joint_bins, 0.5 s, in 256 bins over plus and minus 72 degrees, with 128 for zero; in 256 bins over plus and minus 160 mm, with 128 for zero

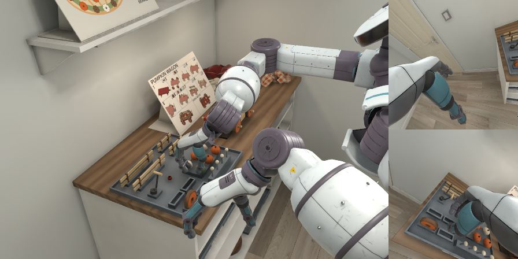R joints 116 5 -95 103 53 -90 99, 631 249 144, -1 0 -100, 100 2 -1, 24, tips 21 36 153, 33 80 154, 9 81 154. L joints 127 118 -82 144 70 -85 58, 379 538 268, 1 0 -100, -83 -56 -1, 119, tips 21 14 152, 30 -130 154, 6 -130 154. Torso joints 460. Base. Camera 120 1052 897, 44 -72 -53, -87 -49 -6

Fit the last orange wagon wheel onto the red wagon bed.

122 118 128 121 123 126 130 52 128 128 128 128 128 128 128 128 128 128 128 128 128 128 128 128 255 128 128 128 128 128 128 128 128 128 127 128 128 128
